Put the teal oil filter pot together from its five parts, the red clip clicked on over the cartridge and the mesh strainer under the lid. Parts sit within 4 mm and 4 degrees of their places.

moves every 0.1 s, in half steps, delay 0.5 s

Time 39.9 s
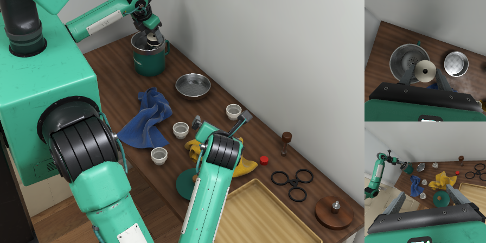C545 R520763501500553584587542473110e489783382 L471808665525594524571500429055e378778609

hold
hold
hold
hold
hold
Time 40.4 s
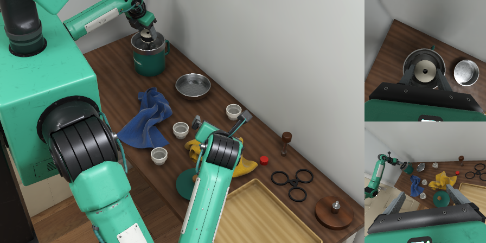C545 R520763501500554584587542473110e489783382 L466812674522594527577500436055e377778609

hold
hold
L500496496
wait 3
L497508495
L496516493
L497518495
L498514497
L499514498
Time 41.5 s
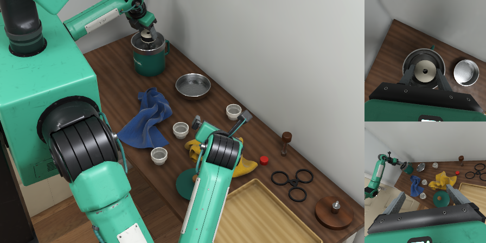C545 R520763501500554584587542473110e489783382 L466812673522594527577500436055e377778609

L499514498
L499514498
L499512498
hold
hold
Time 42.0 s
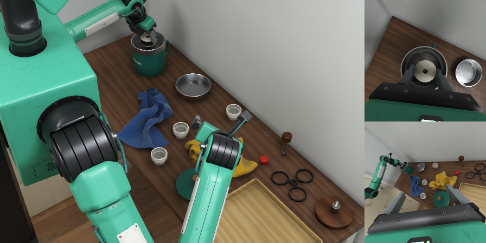C545 R520763501500554584587542473110e489783382 L466816673522594526577500436055e377779608

hold
L498518497
L498538497
L499538498
L499524498500500500510
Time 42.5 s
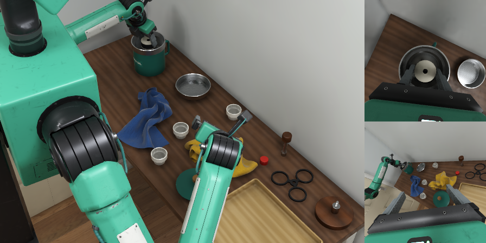C545 R520763501500554584587542473110e489783382 L466820673522594527577500436055e377779607

L499510498502500499509
hold
hold
L498494497
L494470494e501500502
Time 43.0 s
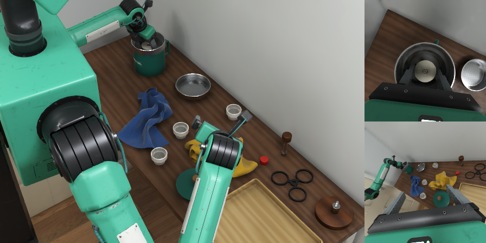C545 R520763501500554584587542473110e489783382 L466826673522594527577500436055e377781606

L492444491
L492428486
L498426476
L523448452
L548476428498502501500e531516489
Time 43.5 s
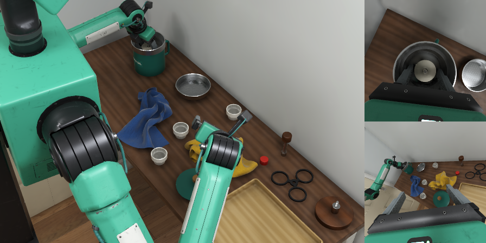C545 R520763501500554584587542473110e489783382 L466826672522594527577500436064e377781605

L564492411500506500500e533512492
L569498408500510500500e526502501
L570502406500512500500
L569506404500514500486e539510496
L570508406499518498500
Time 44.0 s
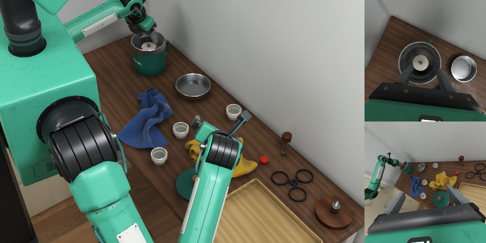C545 R520763501500554584587542473110e489783382 L468811665523594527577500436064e375779607

L570508406499520498500e544504500
L573508406499520498500e546500503
L571510407499520498500
L569512408499522498500
L570512406502524499500e557506487
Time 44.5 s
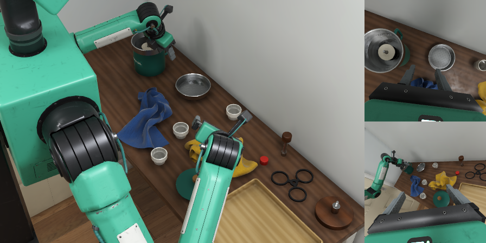C545 R520763501500553584587542473110e489783382 L486812640525594525570501428050e383782605

L570510406502524499500e560496495
L571512407499524498500e565500488
L571514407499524498500e566504478
L571514407499524498500e569494487
L571514407499522498500e570490485
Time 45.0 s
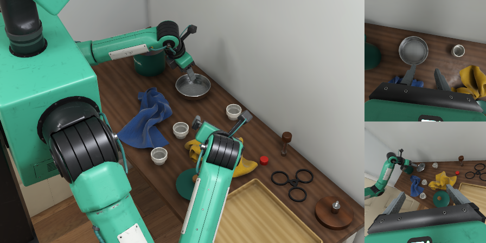C545 R520763501500553584586542473110e489784382 L505815615530593519555500416050e396784603

L569516411499520498500e571496475
L571516407501520497500e575488477
L570518410502518499500e577482478
L571518412499516498500e581474476
L570520413499514498500e580480462
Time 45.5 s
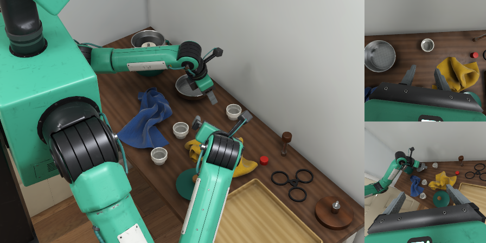C545 R521763501500553585586542473110e489783382 L524819590534593513535500406050e413783600

L570522413499512498500e581478457
L569526416499510498500e581474452
L558524433500506500500e569474455
L544522449500504500500e557472467
L527518468e538480478
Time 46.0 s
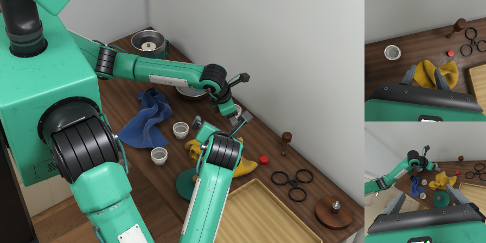C545 R521763501500553585586542473110e489783382 L544824566537593507519500402050e433780593

L515510486
L504506495
hold
hold
hold
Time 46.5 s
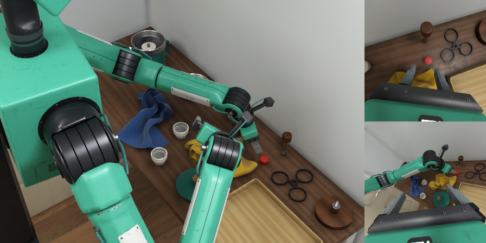C545 R521763501500553585586543473110e489784382 L559832547537593505512501401050e452773582

hold
hold
hold
L495498503
L496498505
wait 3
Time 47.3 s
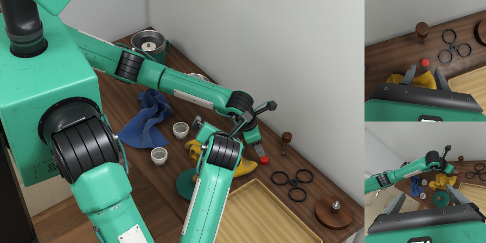C545 R521763501500553585586543473110e489784382 L561833546537593505512501401050e455772580

L504526500
L514554501
L519562501
L519552501e528486472
L513538502e524482481
L507522505
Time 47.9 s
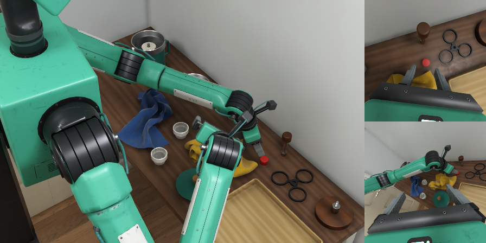C545 R521763501500553585586543473110e489784382 L561833547537593505512501401050e454772580

L501510502
hold
hold
hold
L497498502500500500460
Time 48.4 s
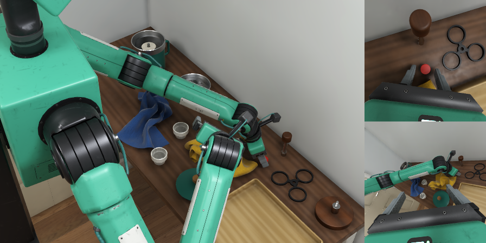C545 R521763501500553585586543473110e489784382 L566847547537593505512501401050e460771573

L497498502500500500460
L497496502499500498460
hold
L497498499500500500500
L497498499500500500460
L497498499500500500490
L498498501500500500490
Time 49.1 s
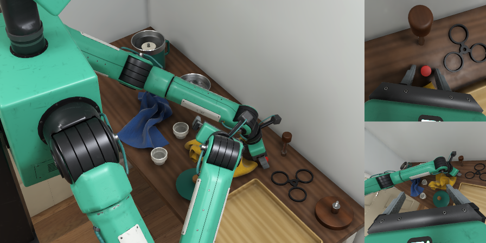C545 R521763501500553585586543473110e489784382 L566849547537593505512501401050e460771571

L498492501500500500490
L495468503
L492440510
L477422528500498500500
L458418548500496500500
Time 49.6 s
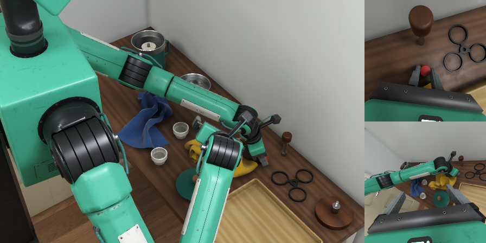C545 R521763501500553585586543473110e489783382 L566849547538593505512500401027e460771572

L443426566498494501500
L436436577498490501500
L434448581500488500500
L430456583500486500500
L429462585500484500500
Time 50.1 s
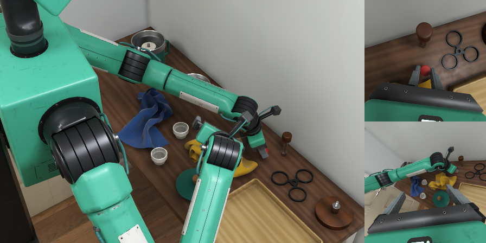C545 R521763501500553585586543473110e489784382 L564838549538593505513501401027e458769579

L426466587500484500500
L426470587500482500500
L427472589501480502500
L428476586500480500500
L428478586500480500500
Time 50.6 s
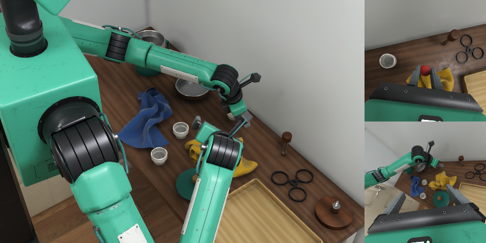C545 R521763501500553585586543473110e489783382 L549822569537592508522500402027e442767601

L427478589500480500500
L425480590499478503500
L426482587500478500500
L426484587500478500500
L426486587500480500500
